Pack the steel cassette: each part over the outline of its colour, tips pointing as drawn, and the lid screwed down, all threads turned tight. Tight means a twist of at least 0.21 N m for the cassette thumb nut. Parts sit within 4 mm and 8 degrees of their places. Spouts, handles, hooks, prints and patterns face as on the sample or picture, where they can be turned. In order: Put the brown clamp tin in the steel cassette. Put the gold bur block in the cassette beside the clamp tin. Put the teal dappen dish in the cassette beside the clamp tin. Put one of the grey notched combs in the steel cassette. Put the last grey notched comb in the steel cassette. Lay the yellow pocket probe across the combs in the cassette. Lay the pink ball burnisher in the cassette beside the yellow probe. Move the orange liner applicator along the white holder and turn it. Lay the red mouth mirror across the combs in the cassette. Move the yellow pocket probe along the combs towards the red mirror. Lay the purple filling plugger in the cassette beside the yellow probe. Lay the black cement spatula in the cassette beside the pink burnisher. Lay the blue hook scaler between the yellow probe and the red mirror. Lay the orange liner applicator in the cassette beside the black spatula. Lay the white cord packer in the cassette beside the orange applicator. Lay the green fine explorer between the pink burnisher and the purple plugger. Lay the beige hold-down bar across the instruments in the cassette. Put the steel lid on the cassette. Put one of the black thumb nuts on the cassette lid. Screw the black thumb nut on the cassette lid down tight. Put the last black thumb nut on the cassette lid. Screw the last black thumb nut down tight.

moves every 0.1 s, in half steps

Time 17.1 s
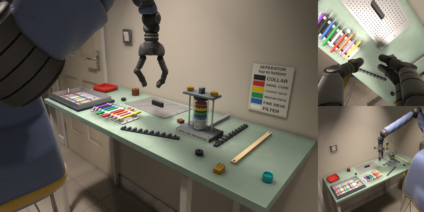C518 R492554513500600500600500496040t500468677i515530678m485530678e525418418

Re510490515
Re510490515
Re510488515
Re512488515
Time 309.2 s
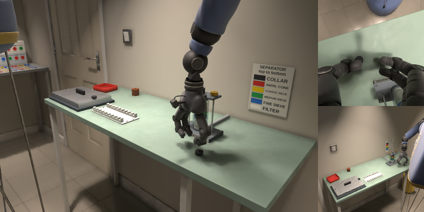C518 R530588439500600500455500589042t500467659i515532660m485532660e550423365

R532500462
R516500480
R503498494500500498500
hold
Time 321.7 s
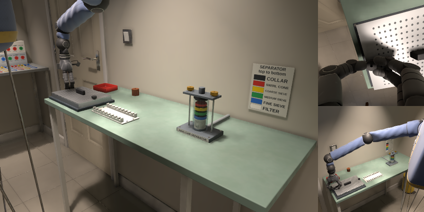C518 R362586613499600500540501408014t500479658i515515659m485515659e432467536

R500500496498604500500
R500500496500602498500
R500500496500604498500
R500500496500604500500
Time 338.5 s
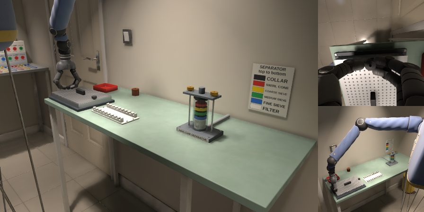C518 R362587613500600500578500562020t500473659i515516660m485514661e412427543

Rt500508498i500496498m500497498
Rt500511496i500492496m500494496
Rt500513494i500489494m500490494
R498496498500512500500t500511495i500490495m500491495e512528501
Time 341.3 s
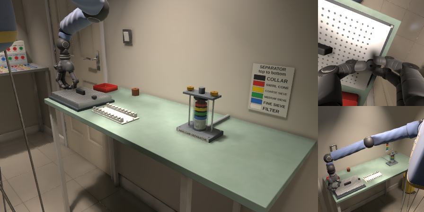C518 R362587613500600500416500555014t500478658i515515660m485513660e431477533

R498496498500602500500
R498496498500602500500
R498496498500600498500
R498496498500590498500e488504499
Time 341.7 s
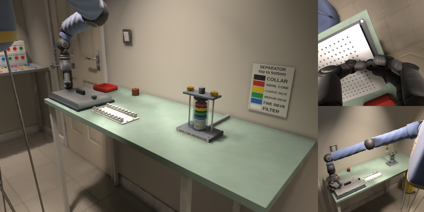C518 R362587612500600500476500597013t500478658i515514660m485513660e431482531

R498496498500574500500t500512494m500490495e495478511
R498496498500548500500t500506497i500494497m500495498e495470513
R498496498500522500500t500499500i500500501m500500501
Rt500499500i500502500m500502500e491486507
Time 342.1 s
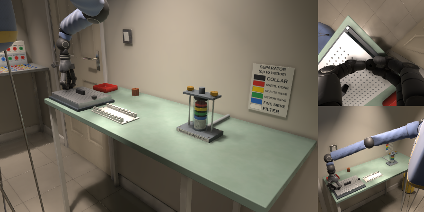C518 R362587613500600500506500600016t500476658i515515661m485514661e431478532

Rt500498500i500503500m500503500
Rt500497499i500504499m500504499
Rt500492500i500511499m500512499
Ri500513500m500512500
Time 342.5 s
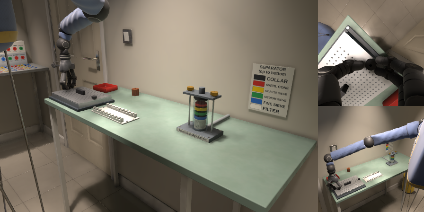C518 R362587613500600500506500600030t500471658i515523660m485522660e432477533

Rt500498500i500509500m500508500
Ri500503500
Rt500502500i500499500
hold
hold
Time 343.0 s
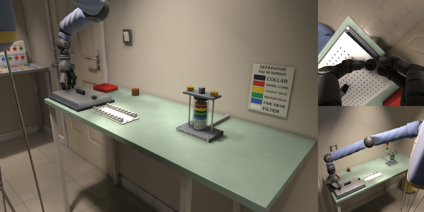C518 R362587613500600500506500600035t500470658i515528660m485527660e431477533

R498496498500484500500
R498496498500458500500
R498496498502432500500
R498498498502412500500
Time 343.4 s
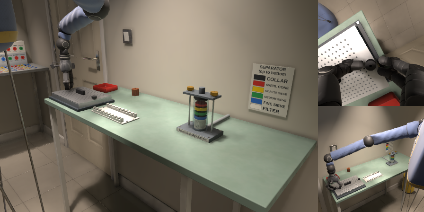C518 R362587613500600500469500595035t500471658i515528660m485527660e432475533

R498498496500402500500
R498498498500400500500
R500496498500398500500e489466511
R500496498500396500500
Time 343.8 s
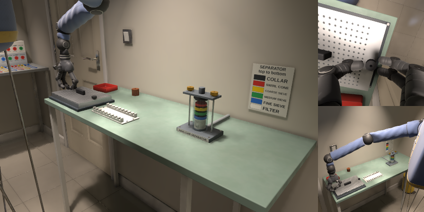C518 R362587613500600500412500548035t500471658i515528660m485527660e432469535

R498496498500394500500
R498498496500394500500
R498496498500394500500
R500496498500394500500e485462510
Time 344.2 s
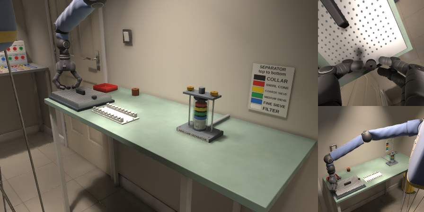C518 R362587613500600500404500471035t500471658i515528660m485527660e430462537

R500496498502394502500
R500496498502394502500
R500496498500394500500
R498498496500392500500
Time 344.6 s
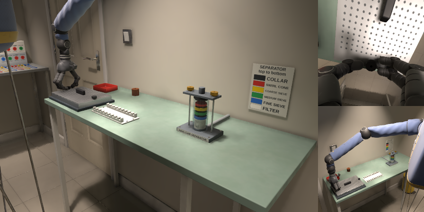C518 R362587613499600500454500411035t500471658i515528660m485527660e429453540

R496496498502390500500e469458511
R498496498502390500500
R498494498500390500500
R500498496500388500500
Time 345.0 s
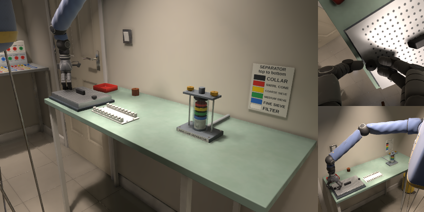C518 R362587613500600500534500406035t500471658i515528660m485527660e424443541

R498498498500388500500
R500496498500388502500
R498496496500388502500e458460504
R500496496502390500500
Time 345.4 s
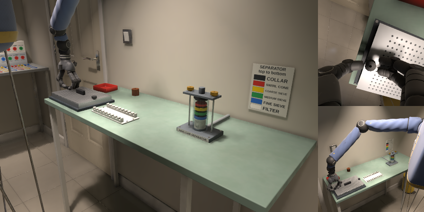C518 R362587613500600500593500463034t500471658i515528660m485527660e417433542

R496496498502390500500
R498496498500394502500
R498496498500400502500e478492500
R500496498502410500500e498510500
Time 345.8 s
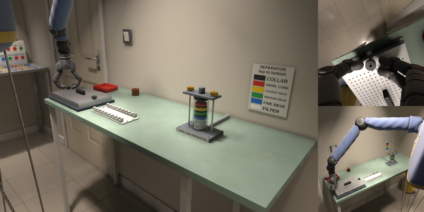C518 R362586613500600500592500538034t500471658i515528660m485527660e410426543

R500500496500426500500e508526499
R500498498500450500500e506524501
R498498498500476500500
hold
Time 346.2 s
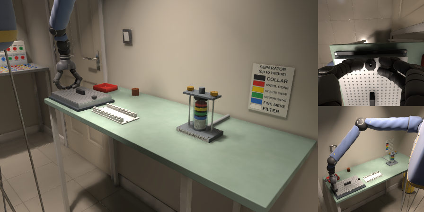C518 R362587613500600500576500565034t500471658i515528660m485527660e412427543

hold
hold
hold
Rt500504500i500496500m500496500
Rt500505500i500495500m500495500
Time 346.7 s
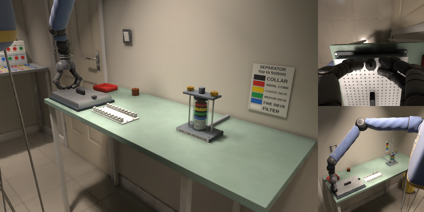C518 R362587613500600500576500565034t500471658i515527660m485527660e412427543

Ri500495500
Rt500503500i500495500m500495500
Rt500503500i500495500m500495500
Rt500498500i500495500m500495500
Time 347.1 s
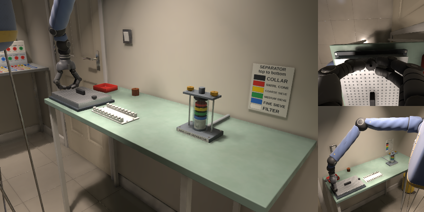C518 R362587613500600500576500564022t500476659i515520660m485520660e412427543

Ri500495500m500495500
Ri500495500m500495500
Ri500495500m500495500
Ri500501500m500495500
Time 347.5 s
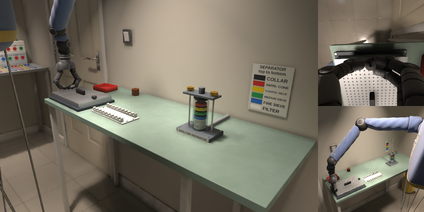C518 R362587613500600500576500564020t500473659i515516661m485515660e412427543

Rt500505499i500498498m500499499
Rt500510497i500494497m500496497
Rt500514494i500490495m500492495
Rt500509496i500492496m500493496
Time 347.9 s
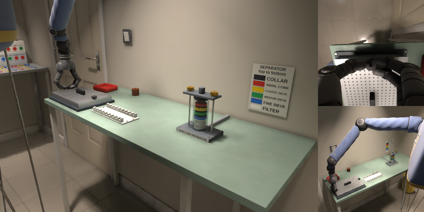C518 R362587613500600500576500564015t500477658i515515660m485514660e412428543

R498496498500504500500t500509496i500491496m500492496e502518500
R498496498500526500500e516532500
R498496498500552500500m500492497
R498498498500580500500t500510495i500491496
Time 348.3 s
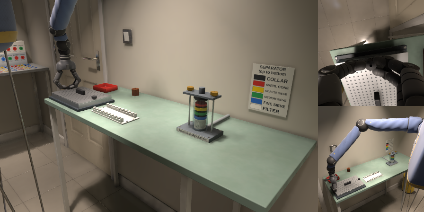C518 R362587613500600500587500549014t500477658i515515660m485514660e416431543

R498498498500602500500m500492496
R498498498500612498500t500511494i500490495m500491495
R498498498500612498500t500512494i500489495m500490495
R498498498500612500500t500513493
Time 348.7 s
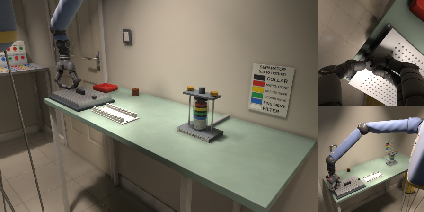C518 R362587612500600500596500472014t500478658i515514660m485514660e423441542

R498496498500612500500m500489495
R498496500498612500500
R498498500498610500500
R498498498500608498500
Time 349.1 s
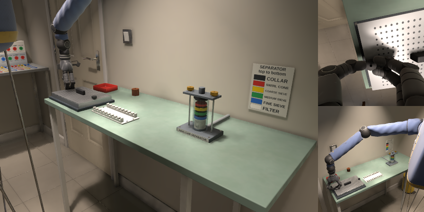C518 R362587612499600500544500410014t500478658i515514660m485514660e428451540

R498496500500608498500
R498498500500608500500
R500498500500606500500e499538492
R500496498500606500500
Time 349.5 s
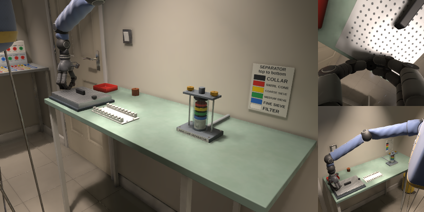C518 R362587613499600500476500403014t500478658i515515660m485514660e431460538

R500498498500606498500t500512494i500488494m500489494
R500498498500606498500
R498496498500606500500
R500496498500606500500
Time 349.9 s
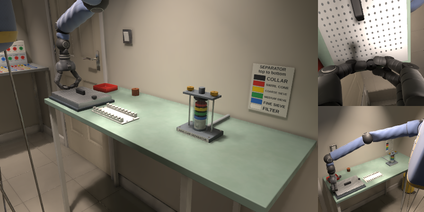C518 R362587613500600500414500449014t500478658i515515660m485514660e432468536

R500498498500604500500
R498496498500602500500e487524495
R498496498500600500500
R498496498500600500500
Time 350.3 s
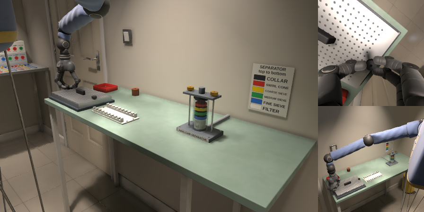C518 R362587613499600500405499532014t500478658i515515660m485514660e432474534

R498496498500602500500
R498496498500602498500
R498496498500602498500
R498496498500600500500
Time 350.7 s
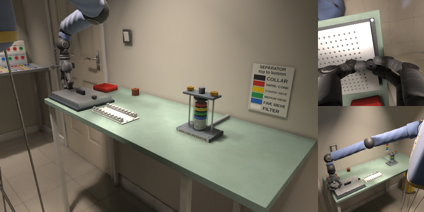C518 R362587613500600500454500589014t500478658i515515660m485514660e431480531

R498496498500588500500e490498501
R498496498500570500500t500511494i500490494m500491495e493472513
R498498498500542500500t500505498i500496498m500496498e494466515
R498496498500516500500t500499500i500501500m500501500
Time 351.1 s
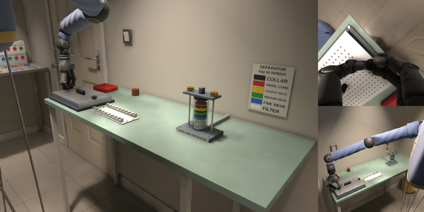C518 R362587613500600500504500600014t500478658i515515660m485514660e432477532

Rt500498500i500502500m500502500
R498498498t500497500i500503500m500503500
Rt500497500i500504500m500504500
Rt500491500i500512500m500512500
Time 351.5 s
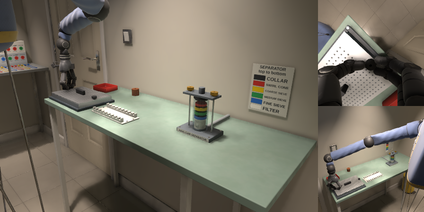C518 R362587613500600500505500600023t500474659i515519661m485518660e431477533

Rt500493501i500512500
Rt500498500i500507500
Rt500502500
hold
hold
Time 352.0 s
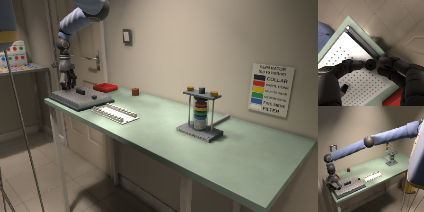C518 R362587613500600500505500600035t500470659i515528661m485528660e431477533

Rt500501500
R498498498500480500500
R498498498500454500500
R498496498500428500500e493476509
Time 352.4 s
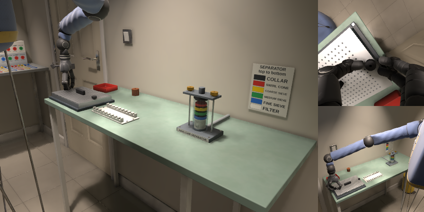C518 R362587613500600500482500598035t500471659i515528661m485528660e431476533

R498496496500410500500
R500496498500402500500
R498496498500398500500
R498496498500396500500e489466509
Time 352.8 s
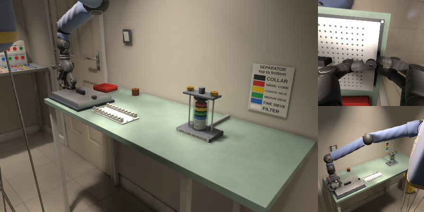C518 R362587613500600500420500561035t500471659i515528661m485528660e431469535

R498496496500396502500
R498496498500396502500
R500498498502394500500
R498498498502394500500e481462512
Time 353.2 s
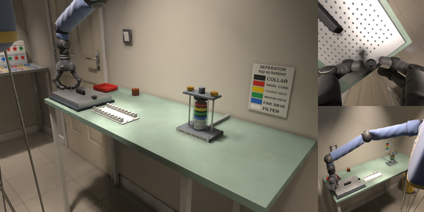C518 R362587613500600500401500486035t500471659i515528661m485528660e431462537

R498496496500394500500
R498496498500394500500
R500496498500392500500
R500496498500388500500
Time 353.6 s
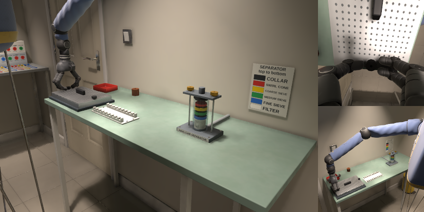C518 R362587613500600500441500419035t500471659i515528661m485528660e428453540

R498496498502388500500
R498498496502390502500e473462511
R498496498500390502500
R498496498500388500500
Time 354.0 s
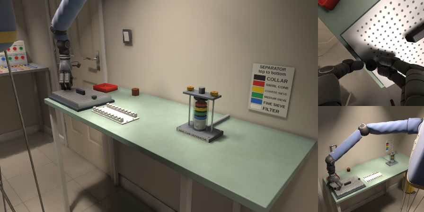C518 R362587613499600500520500402035t500471659i515528661m485528660e424443541

R498496496502388500500
R500496498502388500500
R500496498500388500500e454460503
R498498498500390500500
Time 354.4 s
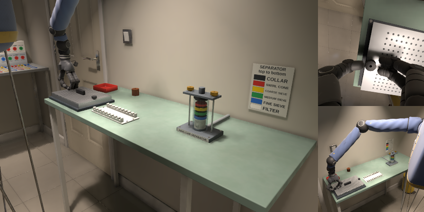C518 R362587613500600500586500450035t500471659i515528661m485528660e417433542

R498496498500392502500
R500496496500394502500
R500496496500398500500
R498496498502402500500e490506501
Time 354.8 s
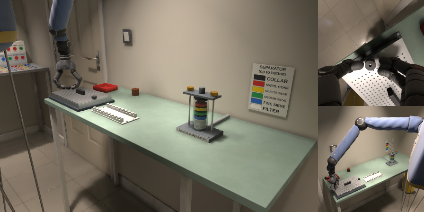C518 R362587613500600500597500525035t500471659i515528661m485528660e409425543

R496498496500414502500e506520501
R500498498500430502500e516526500
R500498498500454500500e510526499
hold
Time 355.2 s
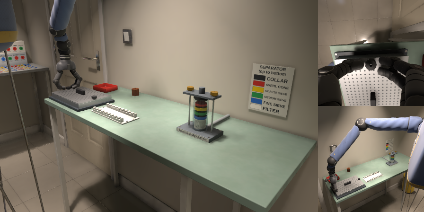C518 R362587612500600500577501564035t500471659i515528661m485528660e412428543

hold
hold
hold
Rt500501500i500498500m500498500
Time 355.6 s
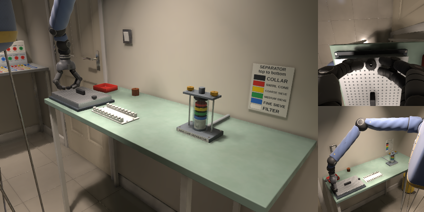C518 R362587612500600500577500564035t500471659i515528661m485528660e412428543

Rt500505500i500494500m500495500
Rm500495500
Rt500504500i500494500m500495500
Rt500503500i500494500m500495500
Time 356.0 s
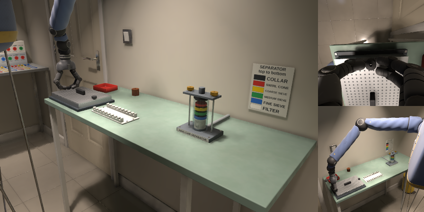C518 R362587613500600500577500564024t500476659i515521661m485522660e412428543

Rt500497500i500494500m500495500
Ri500494500m500495500
Ri500498500m500495500
Ri500500499m500495500
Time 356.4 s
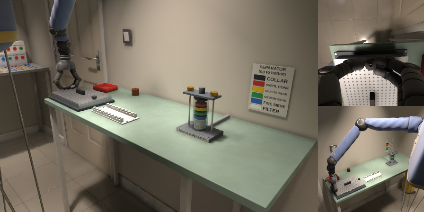C518 R362587613500600500577500564022t500473659i515517661m485516660e412428543

Rm500495500
Rm500495500
Rt500507498i500496498m500498498
Rt500512496i500492497m500494496
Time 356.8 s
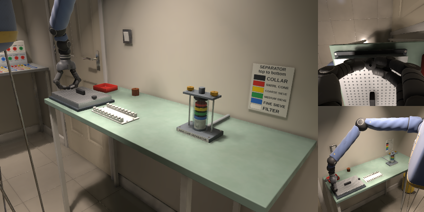C518 R362587613500600500577501564017t500475658i515517660m485514660e412428543

Rt500515494i500489495m500491494
Rt500510495i500491496m500492495
R498496498502516500500t500509496m500492496e516528500
R496496498500540500500e538558498
